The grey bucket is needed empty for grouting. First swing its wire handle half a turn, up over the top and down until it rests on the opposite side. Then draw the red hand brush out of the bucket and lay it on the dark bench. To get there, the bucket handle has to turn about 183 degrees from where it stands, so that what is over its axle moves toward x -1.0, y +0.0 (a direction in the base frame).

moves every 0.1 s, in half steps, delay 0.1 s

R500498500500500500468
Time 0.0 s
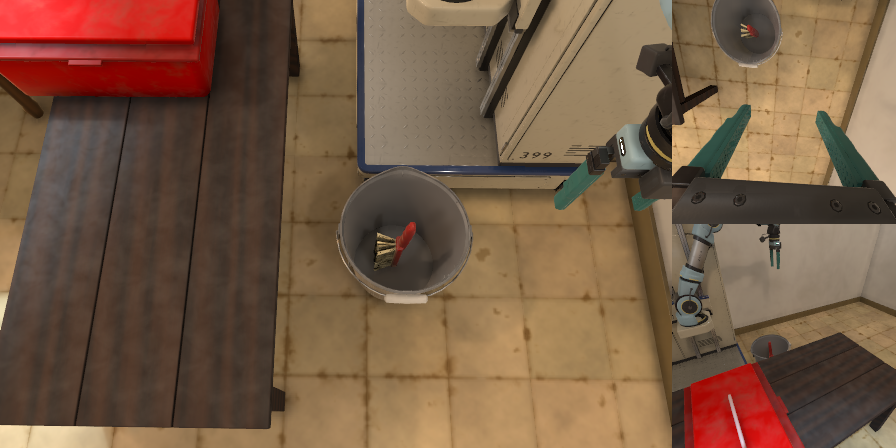C570 R578642308500600500600500499080e562578397

R492518497502508502500
R479548492505518505500e488510481
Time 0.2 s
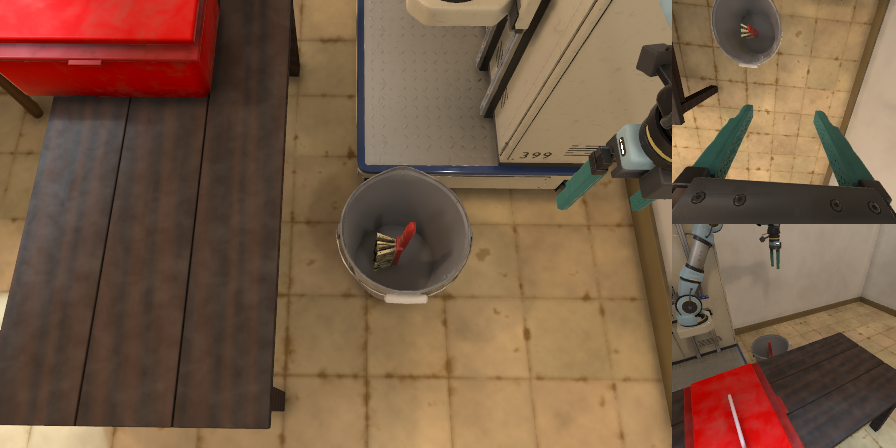C570 R578643308499600500600501497066e562578396

R469572490507528507500
R462584488507534507500
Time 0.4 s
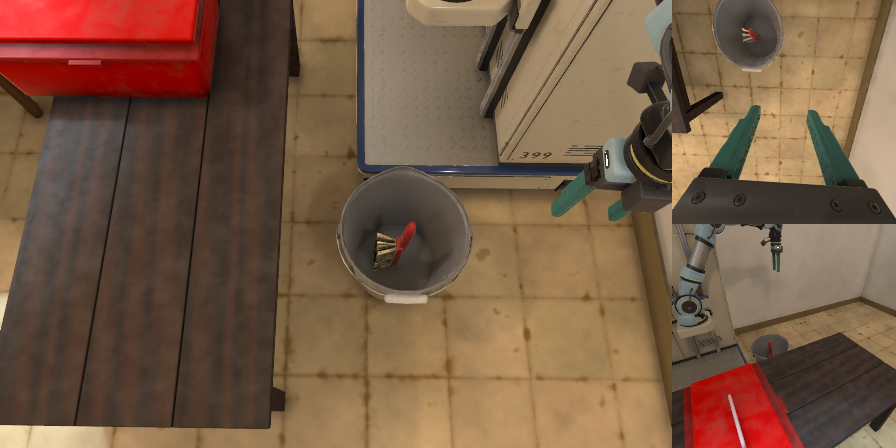C570 R574651307497600503599503487048e560580393

R462590486509534509500
R460590487509534509500
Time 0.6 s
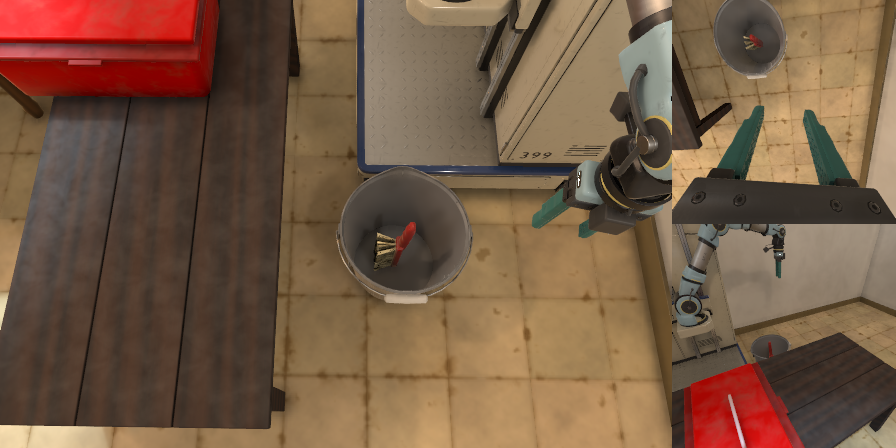C570 R570661305494600507596507474048e560583388

R462590484507536509500
R460590485507536509500
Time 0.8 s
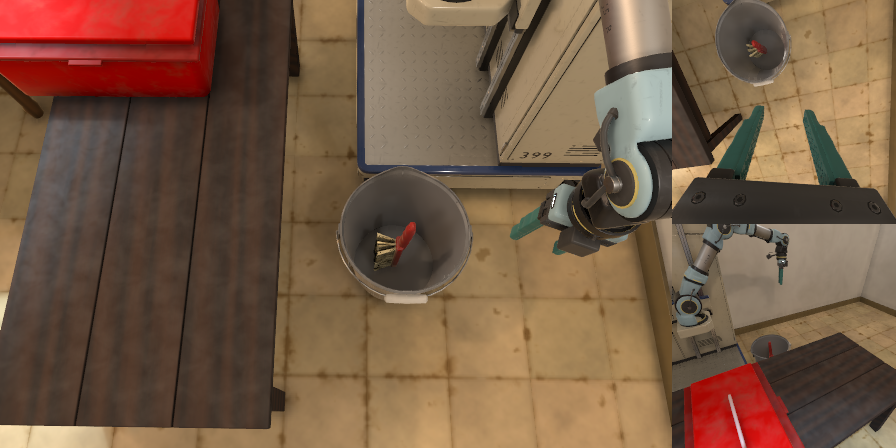C570 R566671304492599511592511462048e561587383

R462590486509536509500
R460588487509536509500
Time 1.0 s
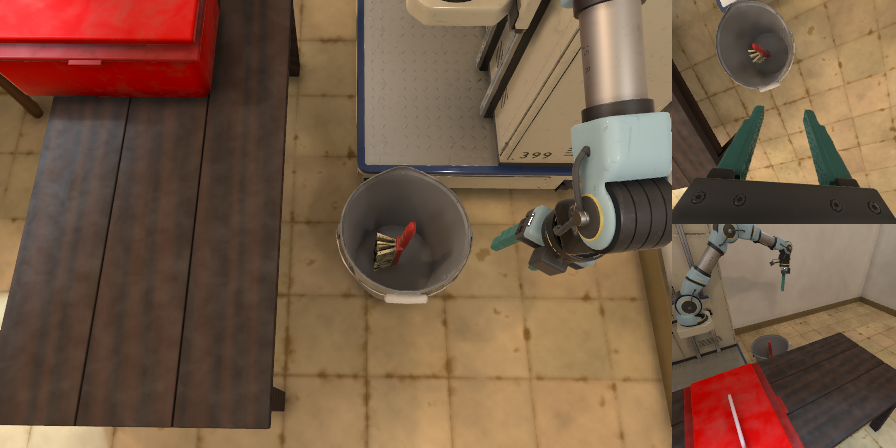C570 R562681302491598516585516450048e561592377

R462590486507534509500
R462590486507534509500
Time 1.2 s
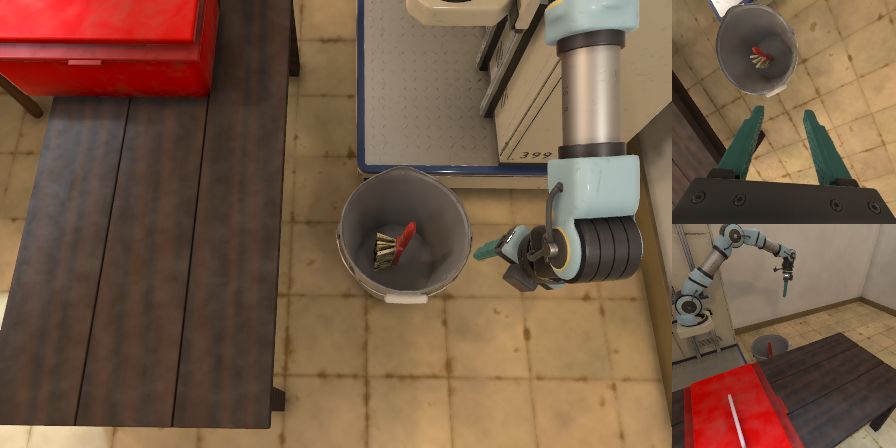C570 R558691301490597520577520440048e560597372

R462588486509536509500
R462588486509536509500
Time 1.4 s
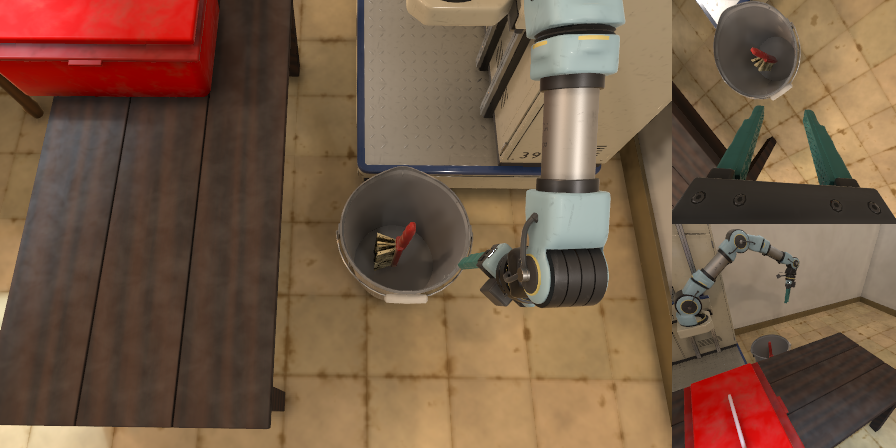C570 R553701299490596525568525431048e560605366

R464590486507534509500
R464590486507534509500
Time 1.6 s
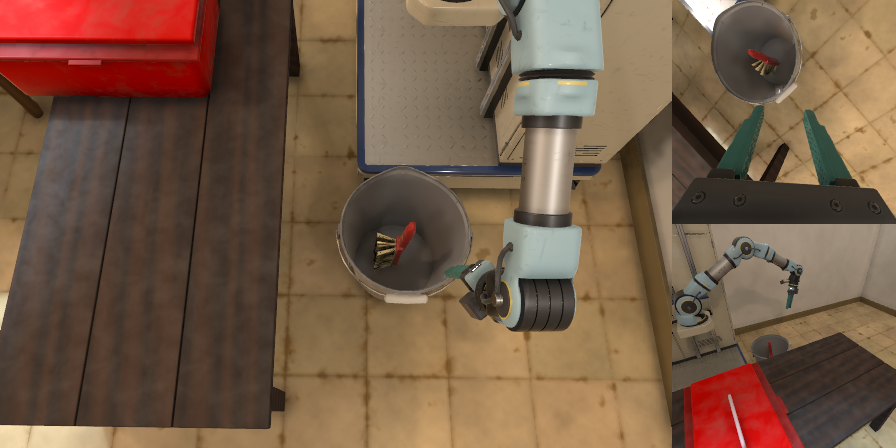C570 R549713297490595531555531422048e559613360

R464590486507536509500
R464590486509536509500
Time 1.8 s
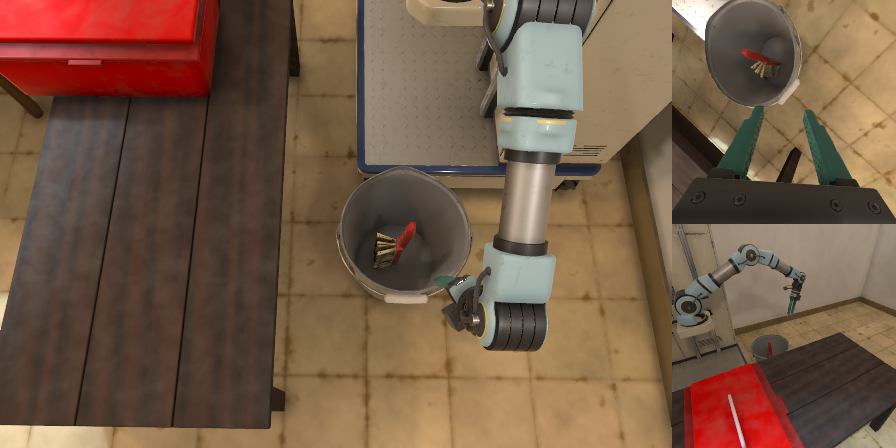C570 R546721296491594534545534418048e558622355

R465590490509534509500
R470590498507534509500
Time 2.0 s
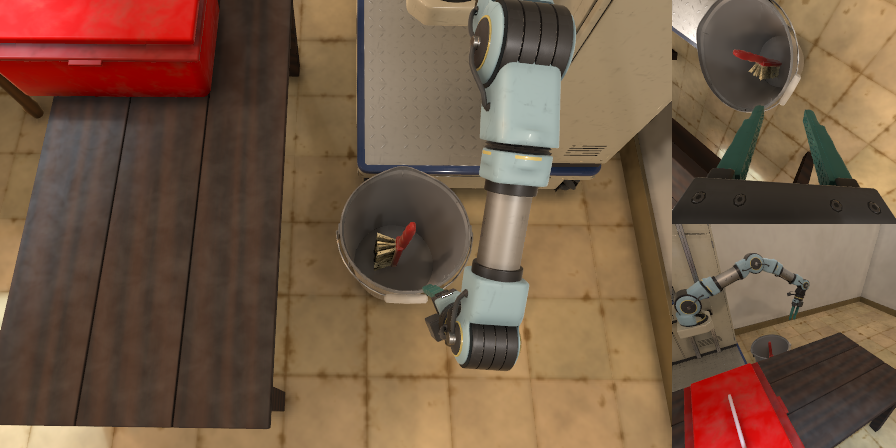C570 R542731295493592539533539414048e556633350

R475590507507534509500
R482592516507534507500
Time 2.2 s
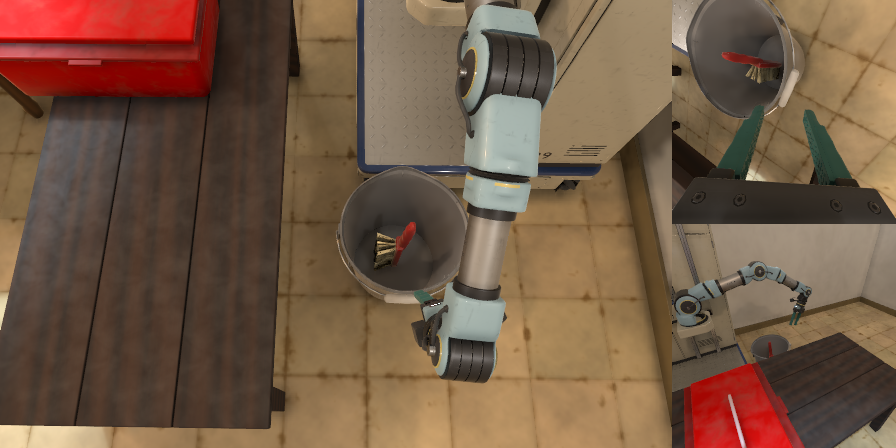C570 R539741295495590542520542412048e554642348

R489586525507532507500
R494574531505528507500
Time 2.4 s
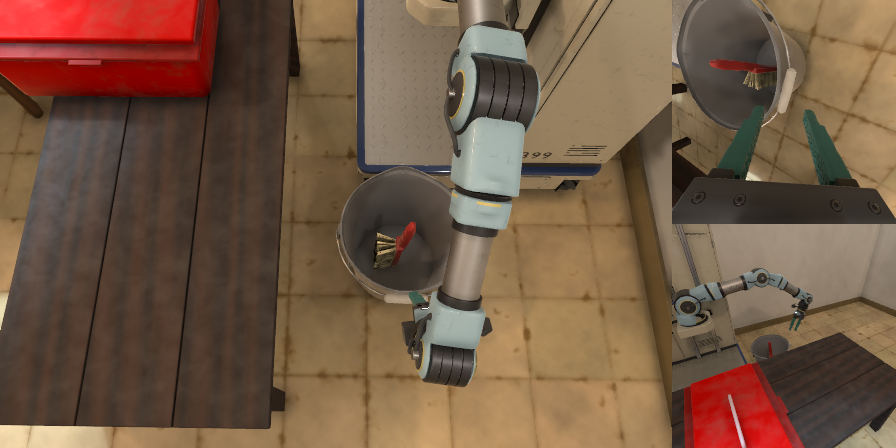C570 R538751298498589545508545411048e552650346

R499550524503518506500
R499520510
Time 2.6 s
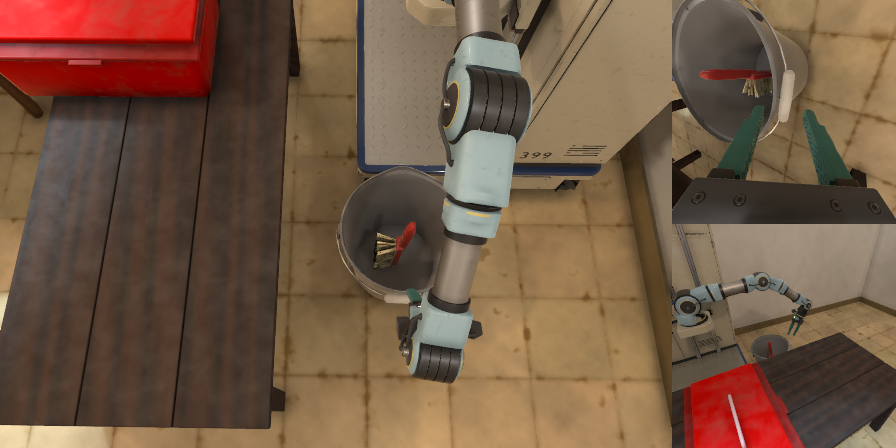C570 R537757301500588547500547412048e552652346

R500502502500502500500
hold
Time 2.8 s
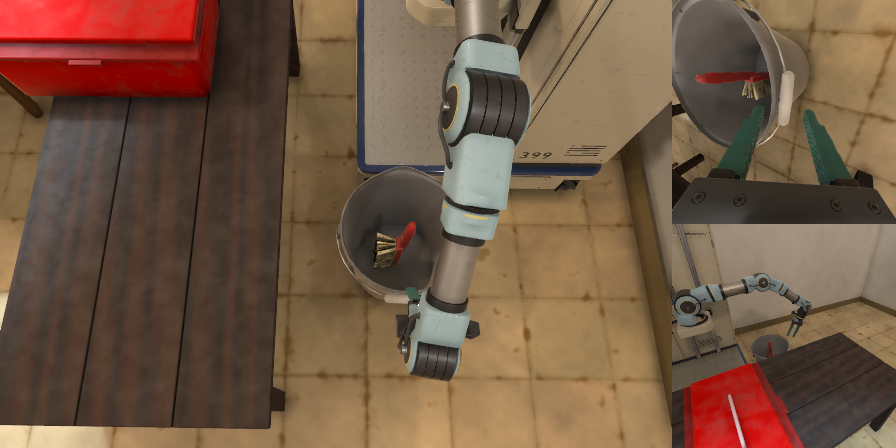C570 R537757301500588547499547412048e552653346

hold
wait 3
R500496500
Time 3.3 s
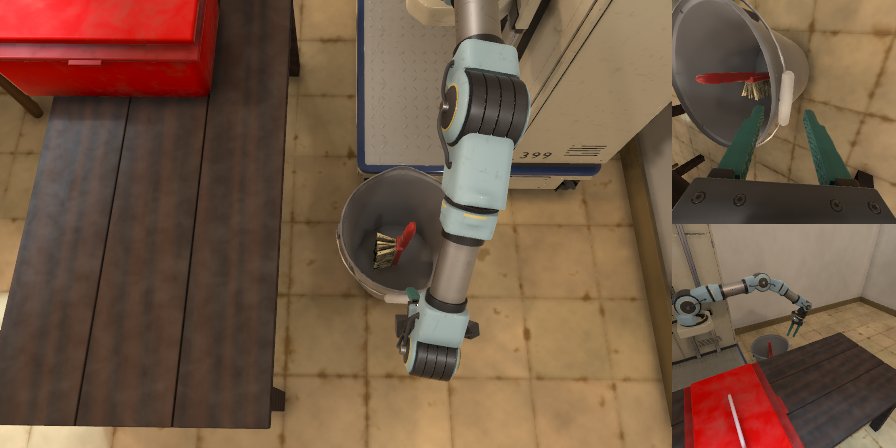C570 R537757301500588547499547412048e551653346

hold
hold
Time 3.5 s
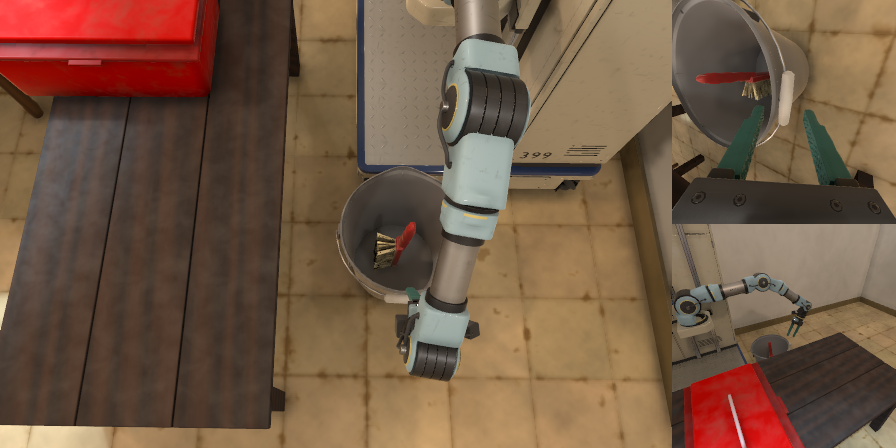C570 R537757301500588547499547412048e552653346

R500502504
R500524518
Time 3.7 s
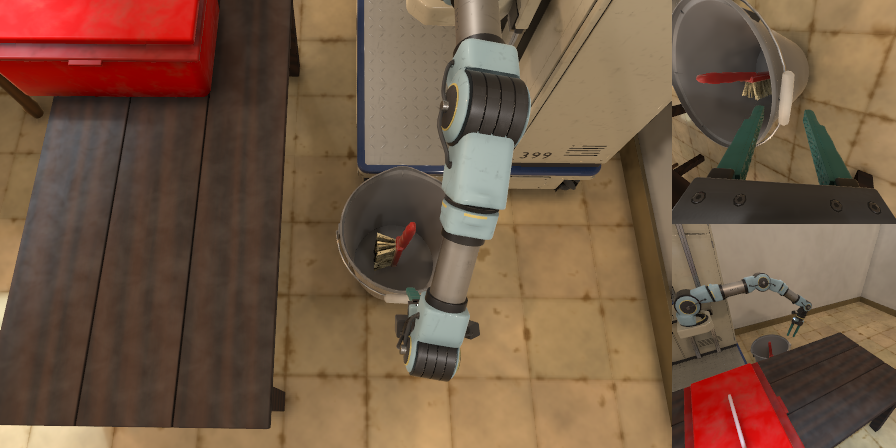C570 R537757301500588547499547412048e552652346

R500546532
R498554536
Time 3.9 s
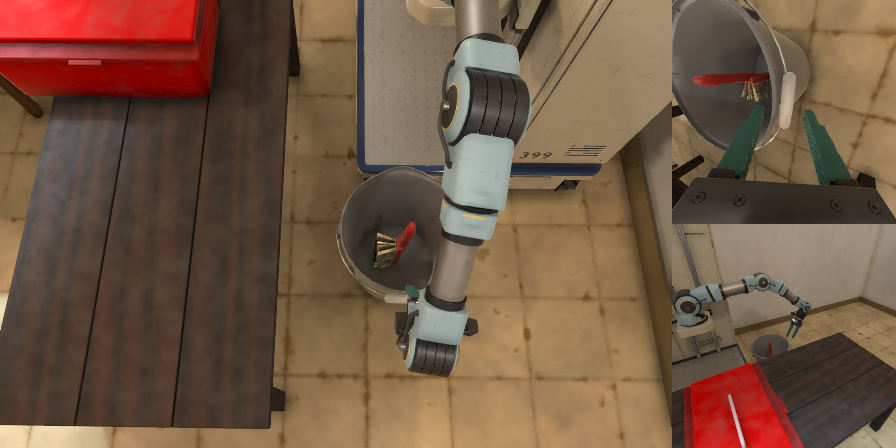C570 R537763305500588547499547412048e552653346

R498550534
R500544530
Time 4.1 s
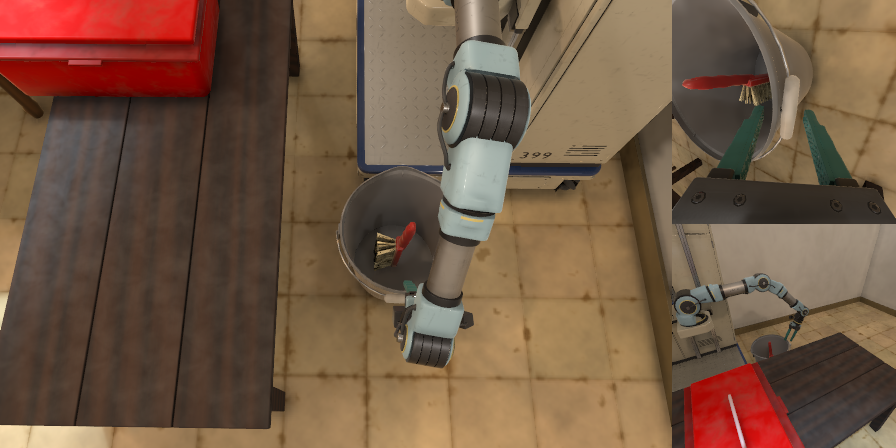C570 R537768308500588547499547412048e552654346

R501534526
R500508516
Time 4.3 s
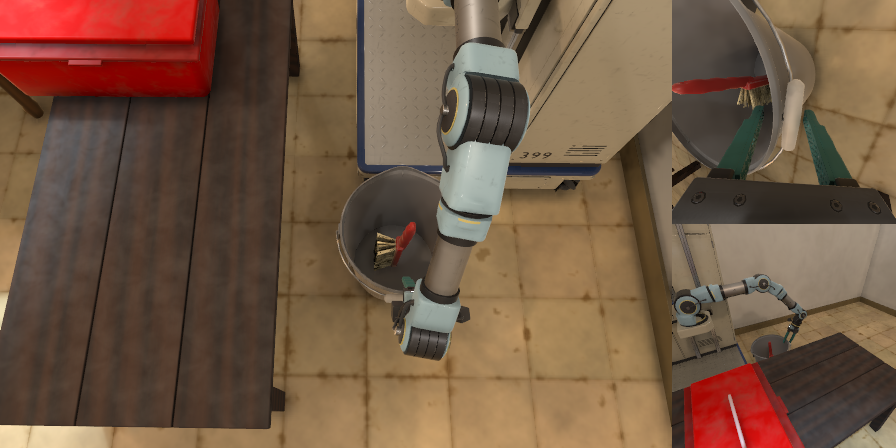C570 R537772311500588547499547412048e552655345

R499484506
R500468500
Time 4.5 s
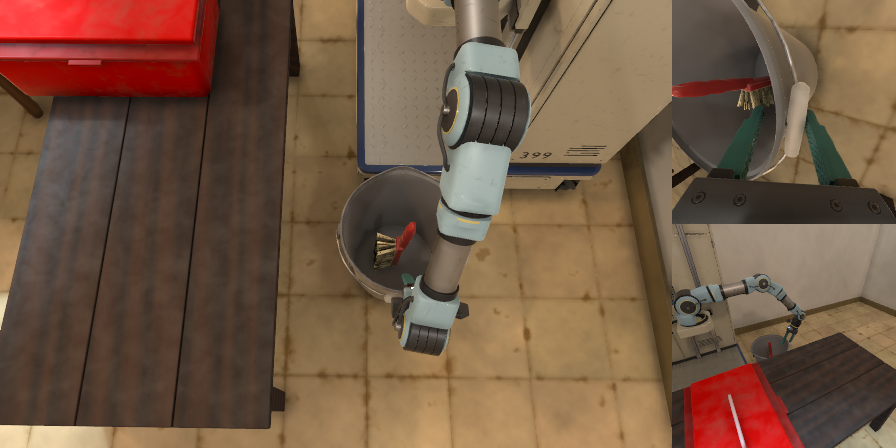C570 R537771312500588547499547412048e552653346

R500464500
R500460500
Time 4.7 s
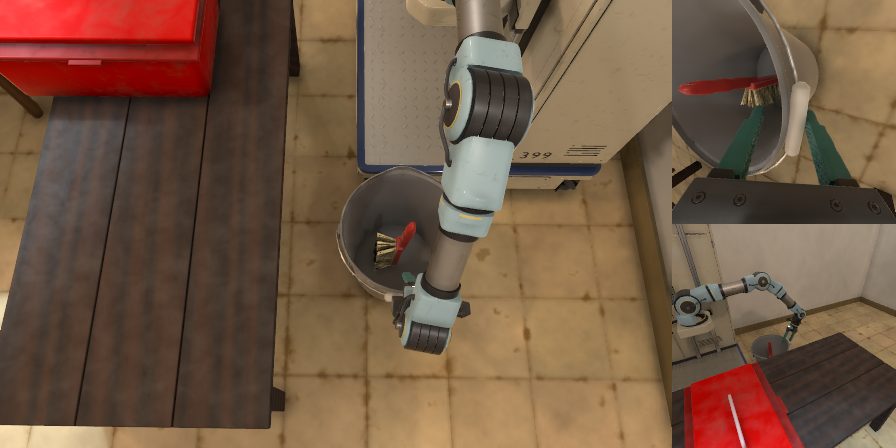C570 R537768312500588547499547412048e552650346

R498458502
R498454504
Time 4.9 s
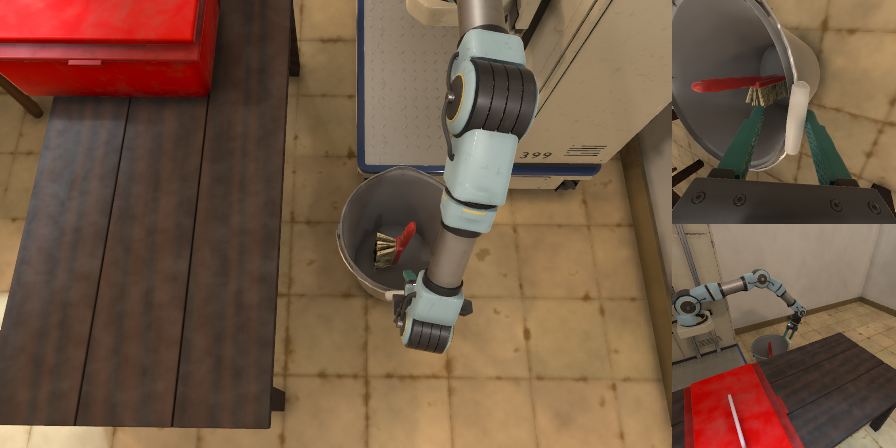C570 R537763312500588547499547412048e553646347

R501448508
R502444514
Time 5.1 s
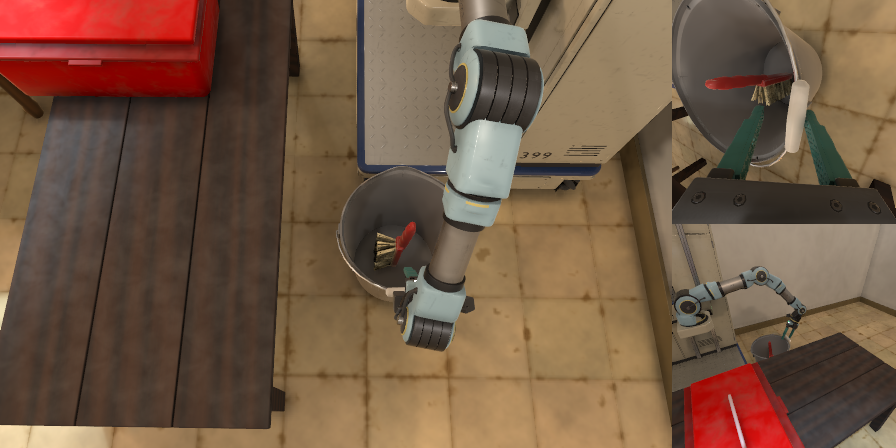C570 R537758313500588547499547412048e553641348

R501442522500500498500
R500440532496500496500
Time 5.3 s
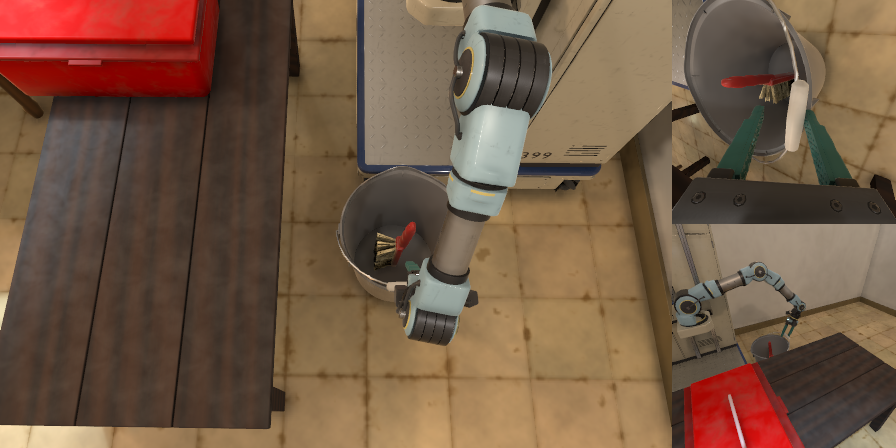C570 R537752315501589546500546411048e553635350

R499438542489502493500
R500442552483504490500
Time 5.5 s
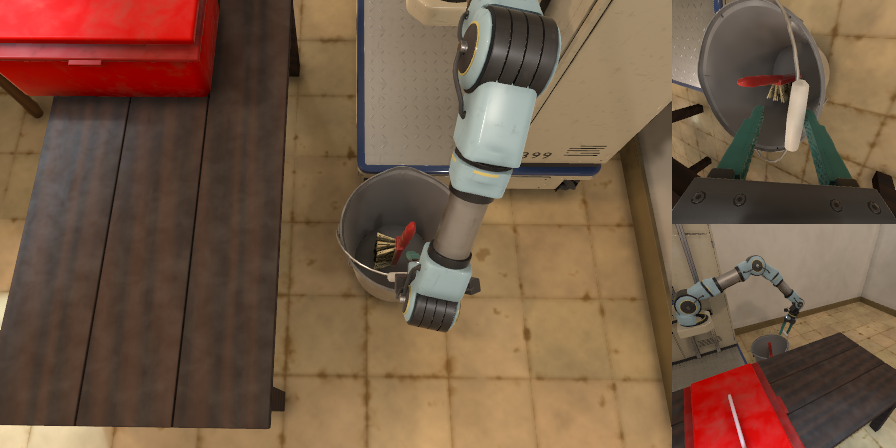C570 R537745319503590543500543410048e553624354

R499450561480506488500
R498460569478506488500
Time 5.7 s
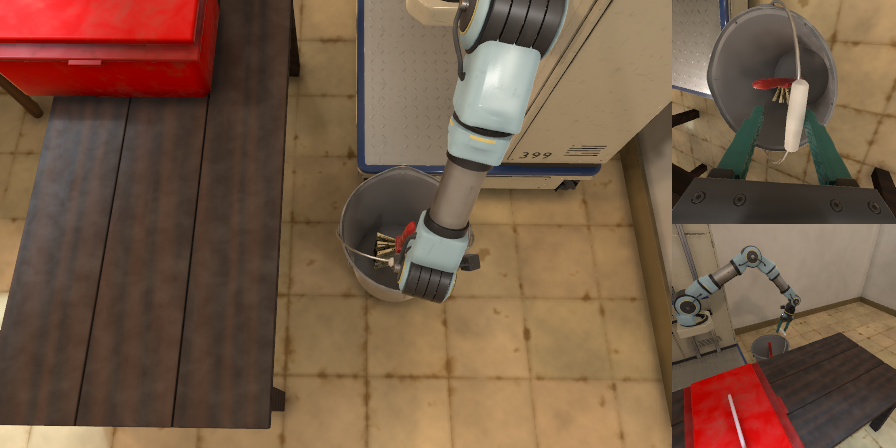C570 R537740326508593535500535406048e550613360

R499468573476504487500
R499476575476504485500
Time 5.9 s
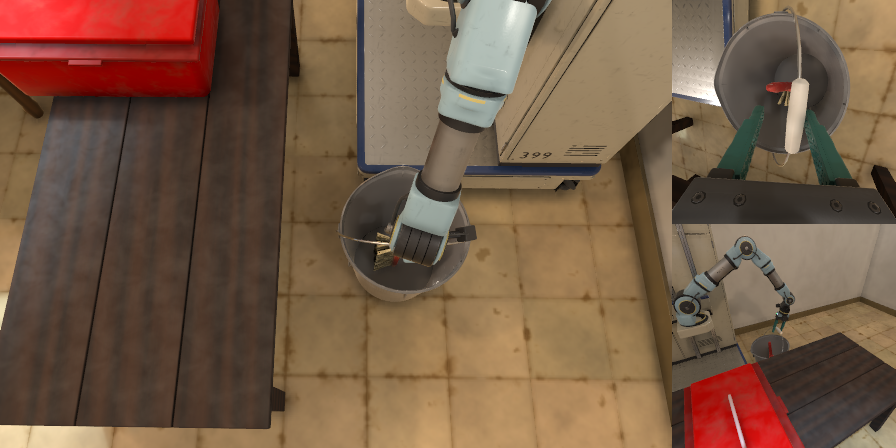C570 R537737333512596526500527404048e546603367

R499484575476504485500
R500494570476502485500
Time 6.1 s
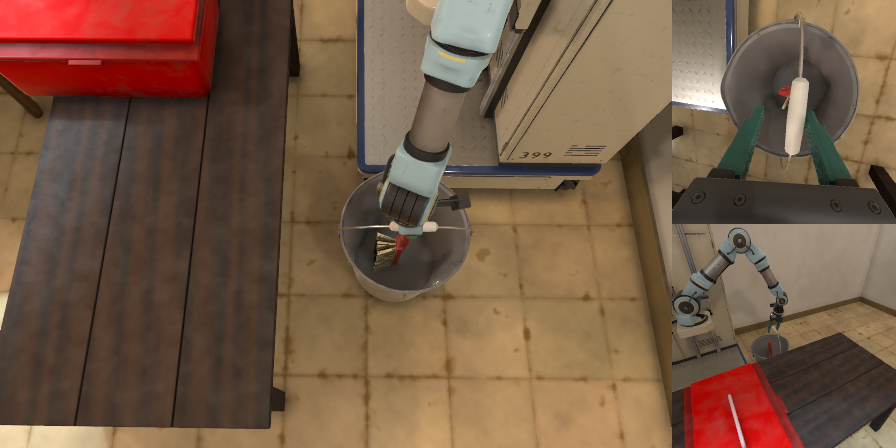C570 R537735342518597517500517402048e540596374

R499502563476502485500
R499510559474502483500
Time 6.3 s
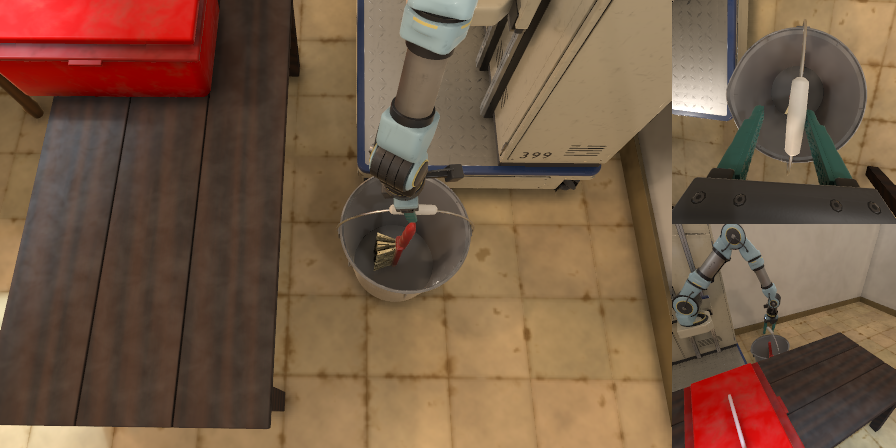C570 R537735348523597508500508400048e533592381

R499518557472500483500
R498526551474500485500
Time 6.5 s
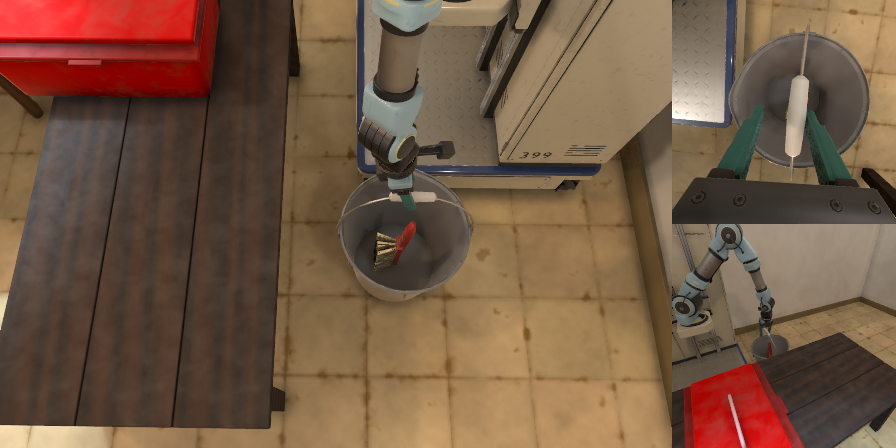C570 R537737355529596498500497400048e520592387

R499530546478498484500
R500536548478498486500
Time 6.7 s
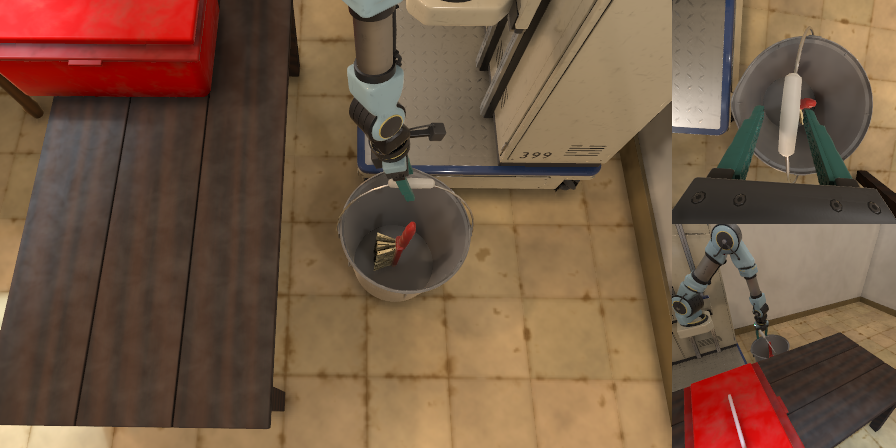C570 R537741360534593490500489401048e506596393

R500544554478498486500
R500550550480498488500
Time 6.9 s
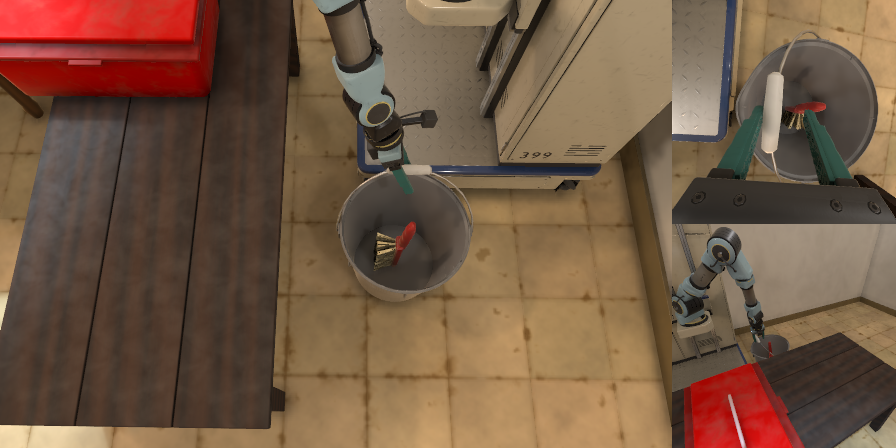C570 R537746366538591483500481402048e488605401

R499556542487500491500
R500556534491500495500
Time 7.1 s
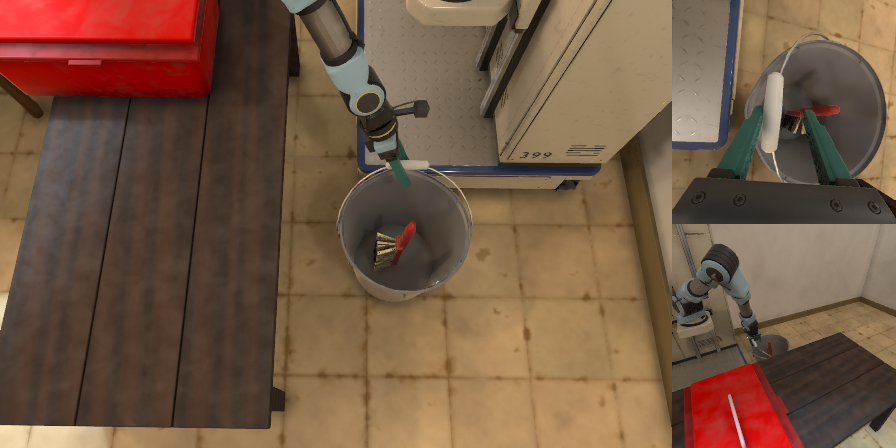C570 R537752370541588478500476403048e476617409

R499556526
R500552518
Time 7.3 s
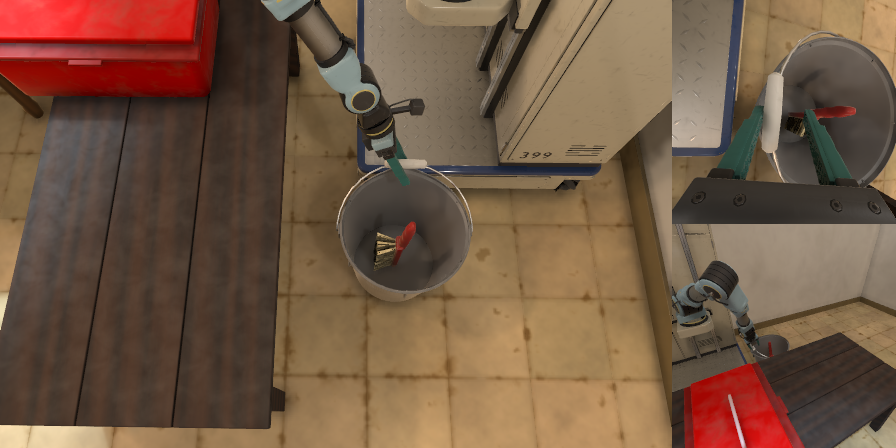C570 R537758373542587476500474403048e469626412

R499550512
R499544506
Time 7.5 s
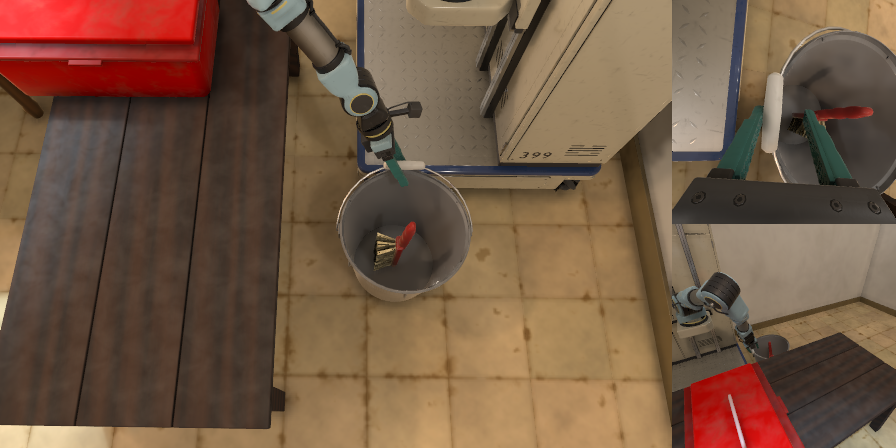C570 R537764375542587476500474403048e466633412

R500538502
R500532500
